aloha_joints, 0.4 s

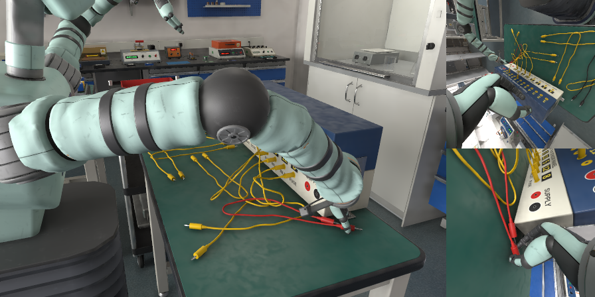R joints 111 55 -133 74 -6 17 79, 678 -257 12, 34 -18 -92, 44 90 -2, 8, tips 12 24 105, 13 54 105, 5 36 62. L joints 144 103 -91 102 151 -100 -45, 462 349 402, 64 28 -71, 0 93 37, 8, tips 12 -25 104, 13 -54 105, 6 -37 63. Torso joints 177. Base. Camera 218 -733 458, 31 87 -39, 94 -34 -1
[2.517, 1.800, -1.594, 1.787, 2.635, -1.741, -0.783, 0.10, 0.012, -0.025, 0.104, 0.013, -0.054, 0.105, 0.006, -0.037, 0.063, 1.937, 0.963, -2.318, 1.286, -0.102, 0.296, 1.380, 0.10, 0.012, 0.024, 0.105, 0.013, 0.054, 0.105, 0.005, 0.036, 0.062, 0.177, 0.000, 0.000, 0.000]

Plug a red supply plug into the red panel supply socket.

[2.517, 1.797, -1.594, 1.785, 2.635, -1.741, -0.783, 0.10, 0.012, -0.024, 0.105, 0.013, -0.054, 0.105, 0.005, -0.037, 0.062, 1.930, 0.959, -2.315, 1.277, -0.102, 0.301, 1.377, 0.00, 0.012, 0.031, 0.105, 0.014, 0.047, 0.106, 0.005, 0.036, 0.062, 0.177, 0.000, 0.000, 0.000]
